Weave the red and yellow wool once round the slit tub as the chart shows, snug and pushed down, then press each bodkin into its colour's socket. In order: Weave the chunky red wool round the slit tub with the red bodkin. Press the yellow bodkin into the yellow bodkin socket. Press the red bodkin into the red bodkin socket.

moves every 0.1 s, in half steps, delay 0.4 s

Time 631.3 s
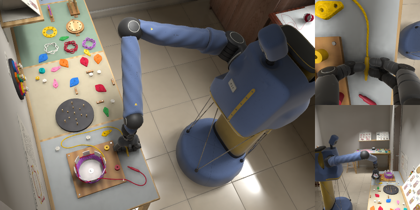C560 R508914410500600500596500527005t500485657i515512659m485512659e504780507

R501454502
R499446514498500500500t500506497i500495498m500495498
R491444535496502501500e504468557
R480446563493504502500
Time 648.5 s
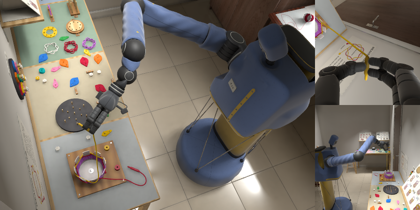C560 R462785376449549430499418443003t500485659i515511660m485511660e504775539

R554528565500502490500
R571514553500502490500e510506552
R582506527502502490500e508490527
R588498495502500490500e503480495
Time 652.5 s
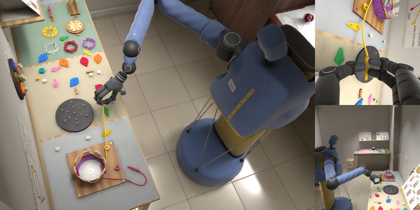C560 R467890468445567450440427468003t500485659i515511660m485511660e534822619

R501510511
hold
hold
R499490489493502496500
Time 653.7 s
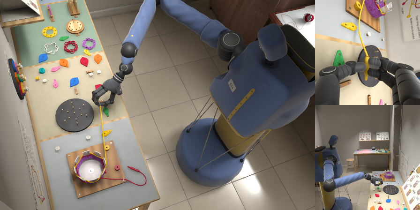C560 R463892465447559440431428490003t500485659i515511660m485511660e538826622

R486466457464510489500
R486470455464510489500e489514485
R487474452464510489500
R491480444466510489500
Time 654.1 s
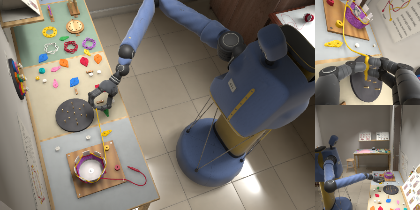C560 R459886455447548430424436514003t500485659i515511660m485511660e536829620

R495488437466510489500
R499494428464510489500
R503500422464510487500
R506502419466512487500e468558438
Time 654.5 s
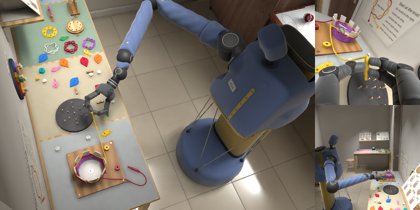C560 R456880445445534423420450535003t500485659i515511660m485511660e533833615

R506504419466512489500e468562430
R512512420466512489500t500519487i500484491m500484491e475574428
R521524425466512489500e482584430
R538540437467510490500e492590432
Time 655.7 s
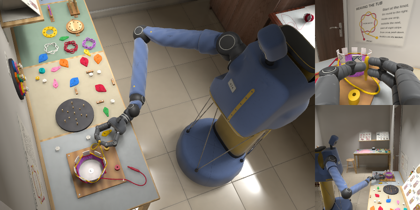C560 R474891408435501424424500565003t500485659i515511660m485511660e524872583

hold
hold
hold
hold
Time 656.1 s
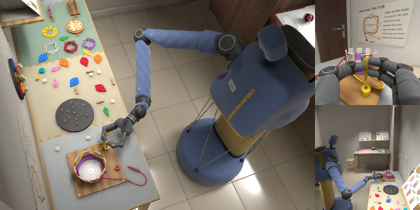C560 R479891408434500424424500566003t500485659i515511660m485511660e525874582

R503510503
R505524505
R505524505
R502516500
R502514499
R502514499
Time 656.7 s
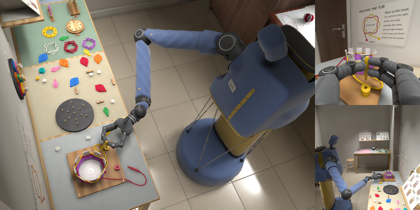C560 R479893409434500424424500566003t500485659i515511660m485511660e526876583

R504508501
hold
hold
R502504499e498494501
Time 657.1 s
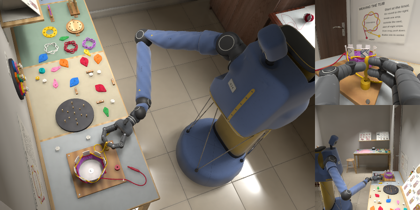C560 R480897409434500424424500566003t500485659i515511660m485511660e527878582

R502512499
R502514500
R502512500
R502514500
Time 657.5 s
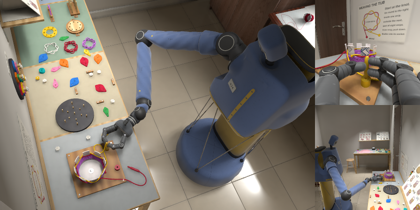C560 R480898409434500424424500566003t500485659i515511660m485511660e527878582

R502516500
hold
hold
hold
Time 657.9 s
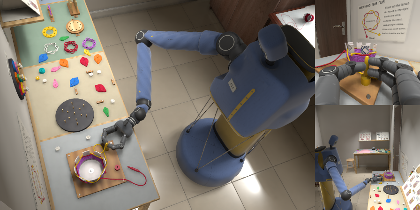C560 R480900409435499424424500565003t500485659i515511661m485511660e527879582

R502510500
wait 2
R504506501t500510494i500492496m500492496
R504502501t500501500i500499500m500499500
Rt500498500i500501500m500501500
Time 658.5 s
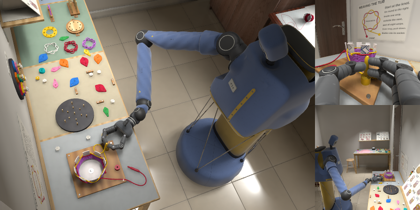C560 R479900409435499424424500565003t500485659i515510661m485510660e527879582

R506500501t500497500i500503500m500503500
R517496515t500496500i500504500m500504500
R529488532t500493500i500509500m500509500
R539474543t500493499i500510499m500510499e512478544
R540462539t500496499
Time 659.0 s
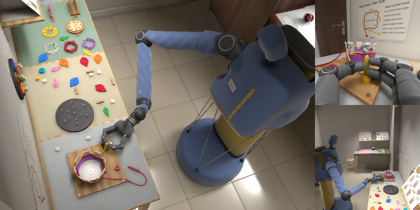C560 R480901409434500424424500566006t500483660i515512661m485512661e527879582

R530450530
R522448520
R512466511
R508486502
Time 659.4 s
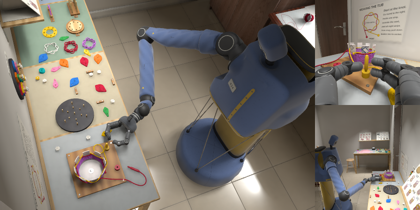C560 R487896418434500425425500566022t500476659i515521660m485521660e530875590

hold
hold
R506496493508494502500
R512496486516486504500
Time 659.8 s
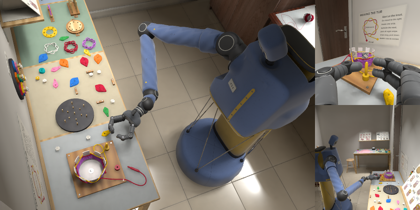C560 R490889420434500424424500566024t500476659i515523660m485523660e530872594

R515494481521480505500
R520494476525476506500e481432518
R521492474529474507500
R521490474532474506500
R523492475532474506500
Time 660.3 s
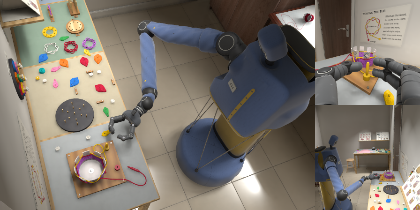C560 R491889418439504421421494561024t500476659i515523660m485523660e529866596

R523492475530474505500
R521492474530474505500
R521492472532474506500
R521492472532474506500
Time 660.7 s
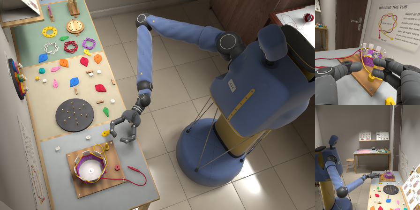C560 R495888413453518414412478543024t500476659i515523660m485523660e524853597

R519492472532474506500e465440460
R519490472532474506500
R519490472532476506500
R521492472532476506500
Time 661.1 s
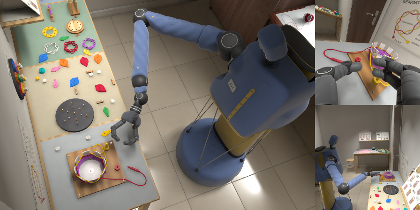C560 R500888407468535412408467521024t500476659i515523660m485523660e518843592

R521492472532476506500
R519492472532476506500
R522490470531476508500
R522492470531476508500e469438416
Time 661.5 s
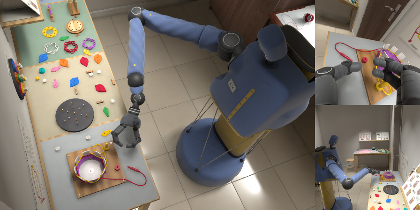C560 R504887401481552417408460496024t500476659i515523660m485523660e511832580

R522492468531476508500
R520490468531476508500
R522496468532476506500
R522492468531476508500
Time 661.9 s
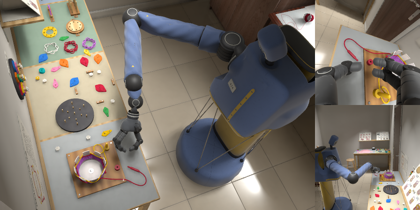C560 R508886396492568427414459471024t500476659i515523660m485523660e504821564

R522492468531476508500
R522492468531476508500
R524494469531476508500e501442389
R521500472531476508500e507444388
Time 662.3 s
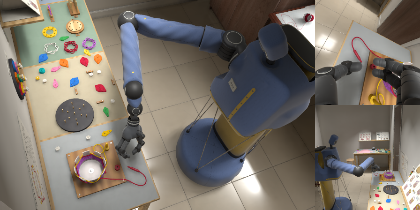C560 R513886390500582443423463447024t500476659i515523660m485523660e499809543

R518508476529476507500e510458391
R514520479529476507500e516452393
R510538484529476507500e523446390
R507550487529476509500e529444392
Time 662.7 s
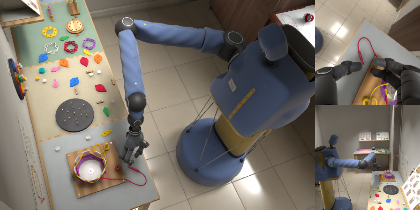C560 R517886384503593463437473427024t500476659i515523660m485523660e500797520

R506554493529478509500e532450395
R502548499523482506500e528472410
R500534498517486504500e520492437
R502518500
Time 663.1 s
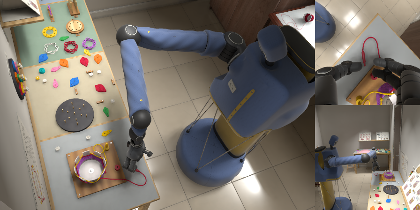C560 R520892381504599484453488413024t500476659i515523660m485523660e504785497

R504504499503498503500
R502496500
hold
R502502499
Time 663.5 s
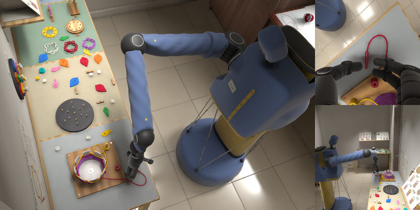C560 R520902380501600500464500407024t500476659i515523660m485523660e509782483

R504520499
R508540500500498500500
R508542500
R506534500
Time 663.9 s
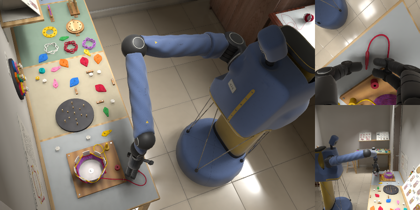C560 R520902381500600500465500406024t500476659i515523660m485523660e509782482

R502526499
R502522500e500512494
R502512500e499510498
Re498508501
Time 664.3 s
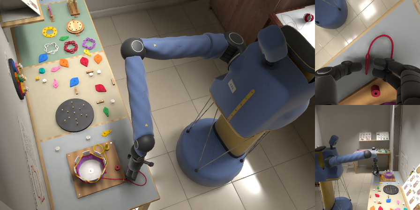C560 R521910381500600501466501406024t500476659i515523660m485523660e508787481

hold
hold
Rt500506500i500496500m500496500
Rt500507500i500495500m500495500
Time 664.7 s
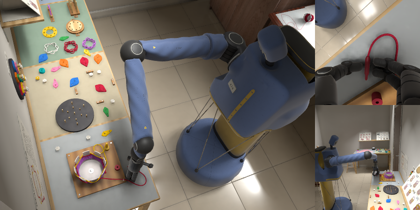C560 R521915381500600500465501406024t500476659i515523660m485523660e508789481

hold
Ri500495500m500495500
Rt500502500i500495500m500495500
Rt500502500i500495500m500495500
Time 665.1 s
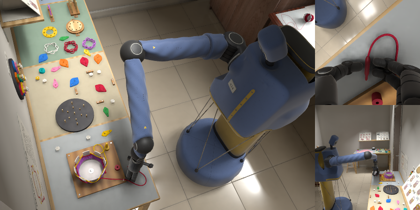C560 R521914381500600500465500406017t500480659i515520660m485520660e508789481

Rt500503500i500495500m500495500
Rt500499500i500500501m500500501
Rt500502498i500499499m500499499
Rt500504496i500497497m500497497
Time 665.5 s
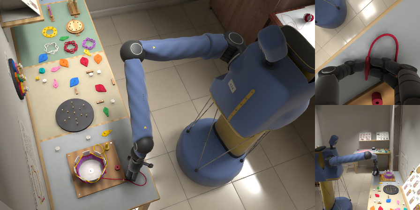C560 R521914381500600500465500406009t500483659i515515660m485515660e508789481

R504498499t500507496i500495497m500495497
R504490499t500505497i500496498m500496498
R502480499t500502500i500498500m500498500
R502468499t500503499i500497499m500497499
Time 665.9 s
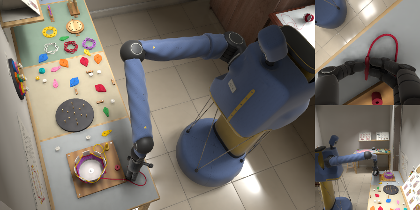C560 R521914381500600500465500406007t500484658i515514660m485514660e508789481

R502460500t500504499
R504452507498502500500t500505498i500496499m500496499e499476520
R506448518494504499500i500495498e494474540
R511452538486510497500t500506497m500495498e482486580
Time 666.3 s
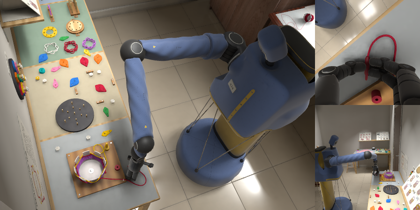C560 R521911381500600500465500406005t500485658i515513659m485513659e508787481

R519460558481516495500t500507496i500494497m500494497e475494617
R521464573477520494500e476498640
R524464576475522492500e481504650
R524466576475522492500
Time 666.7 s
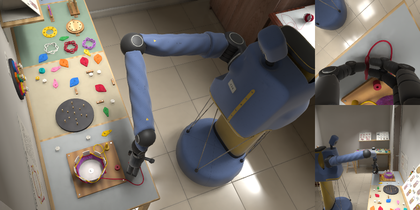C560 R522901385501600495462496408005t500485658i515512660m485512660e507781492

R523470574475520492500
R520474561479516493500
R514482543487512495500
R509490523493506496500
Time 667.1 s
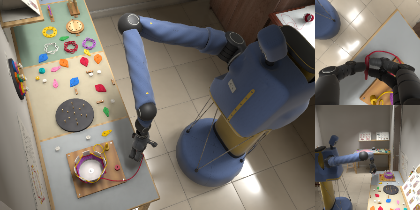C560 R526893401503597477447482417005t500485659i515512660m485512660e502781523

hold
hold
hold
hold
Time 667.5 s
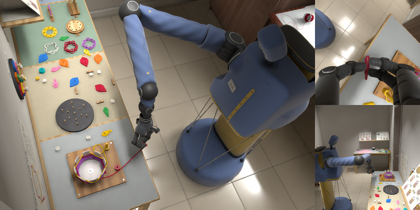C560 R529889410503594465439474425005t500485659i515512660m485512660e503786543

hold
hold
R494504515496506499500t500509495i500493497m500493497
R486510534488512497500t500514491i500489494m500488494e508524574
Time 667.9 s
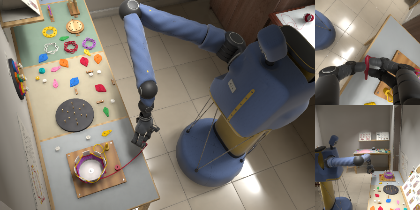C560 R529889410504594465439475425005t500485659i515512660m485512660e503786543

R476516556481516495500i500488494e519530616
R469520568477518494500t500515490i500487493m500487493e529550643
R467524574473520493500t500516490e540572654
R465526574473522493500i500487493e550574655
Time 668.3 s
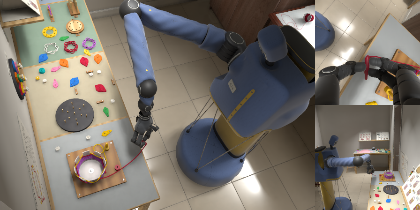C560 R527891414503592462436473428004t500485659i515512660m485512660e503788551

R465526574473524493500t500517489m500487492e561572651
R465526574473524493500e571574645
R469522566475520494500t500518488i500486492m500486492e570560623
R474518553478516497500
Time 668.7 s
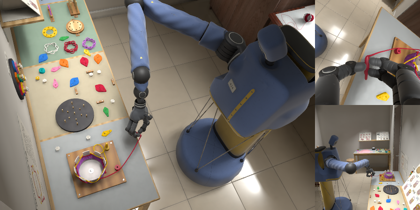C560 R519896429501584445425464445004t500485659i515512660m485512660e511800581

R481510526482514498500i500485491m500485491
R488498497483514496500
R489486468479516495500
R489480454475522494500
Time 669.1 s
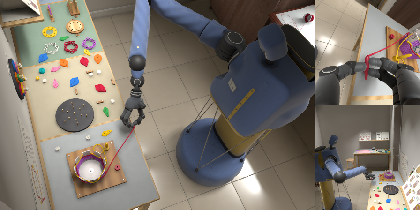C560 R511901442495573432416460464004t500485659i515512660m485512660e524812606

R486478447473524493500t500519487
R487476443470524495500
R487476443468524494500e490534483
R487476443468526494500e485536476
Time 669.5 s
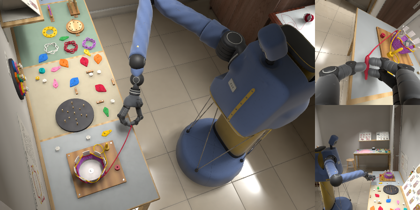C560 R508899438488562423411459481004t500485659i515512660m485512660e526817609

R486476441470526495500e481542469
R488476439470526495500e478546464
R488478441468524494500e478552455
R488478441468524494500e476556447
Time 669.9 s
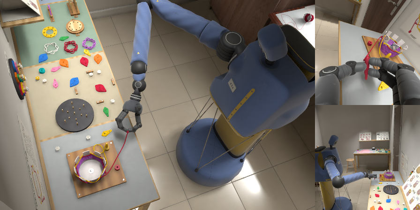C560 R504894426476546415407463506004t500486659i515512660m485512660e523823605

R488476439468526494500
R488476439468526494500
R489480437468526494500
R490488432470526495500
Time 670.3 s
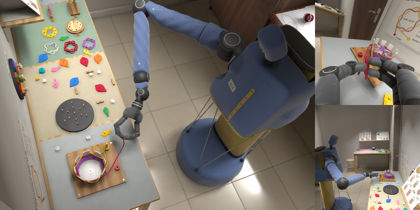C560 R500889413462529412409472530004t500486659i515512660m485512660e518832594

R495502422470526495500e481602386
R498520415472524495500e489612370
R504528419476520496500e500608376
R506526434482516498500e508590395
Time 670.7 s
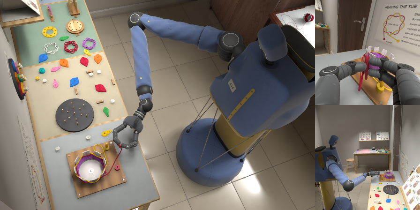C560 R497885399448513416415486551004t500486659i515512660m485512660e513848578

R504516458488512499500
R505506481
hold
R505498497
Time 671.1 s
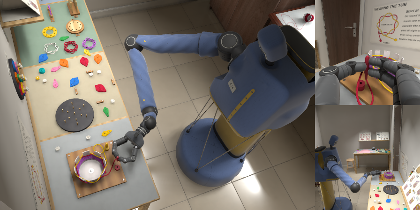C560 R496890384437503423423499563004t500486659i515512660m485512660e512868554

hold
R502498499500500502500
hold
R502502499
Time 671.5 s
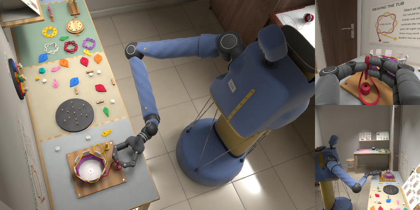C560 R496891381435501424424500565004t500486659i515512660m485512660e513872549

R500514500
R498524501
R500522502
R502516499e502504499
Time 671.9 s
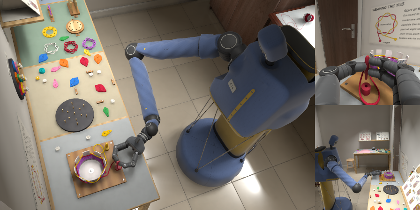C560 R496891381435500424424500565004t500486659i515512660m485512660e513873549

R504516499e500502498
R502514499
hold
hold
